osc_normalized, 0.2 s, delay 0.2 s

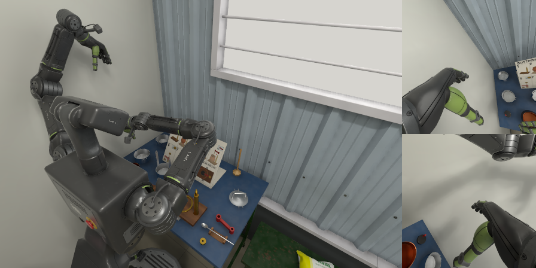R 310 291 389, 23 50 -83, -34 84 42, 96, tips 15 -24 116, 21 118 117, 4 118 118, -13 119 114, -29 116 94. L 394 434 683, 0 0 -100, -92 -39 0, 96, tips 15 12 123, 21 -106 124, 4 -106 125, -13 -107 122, -28 -104 102. Base. Camera -165 -481 961, 70 42 -58, 53 -85 2

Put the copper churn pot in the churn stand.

[0.003, 0.003, -0.274, -0.101, -0.069, 0.108, -1.00, 0.000, 0.000, 0.000, 0.000, 0.000, 0.000, 0.000, 0.000, 0.000, 0.000, 0.000, 0.000, 0.000, 0.000, 0.000, 0.000, 0.000, 0.000, 0.000, 0.000, 0.000, -1.00, 0.000, 0.000, 0.000, 0.000, 0.000, 0.000, 0.000, 0.000, 0.000, 0.000, 0.000, 0.000, 0.000, 0.000, 0.000, 0.000, 0.000, 0.000]
